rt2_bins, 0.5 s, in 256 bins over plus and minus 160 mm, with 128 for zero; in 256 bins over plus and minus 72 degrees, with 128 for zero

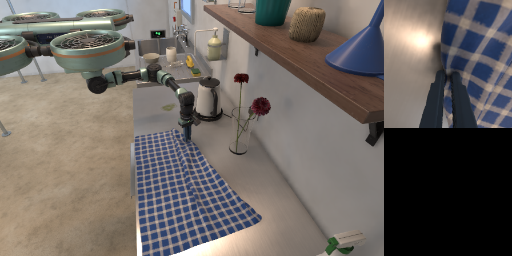R 480 -233 18, 0 0 -100, -94 -34 0, 9. Camera 310 -1120 784, 17 77 -61, 98 -22 -1

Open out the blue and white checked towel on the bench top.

0 124 127 128 128 128 128 234
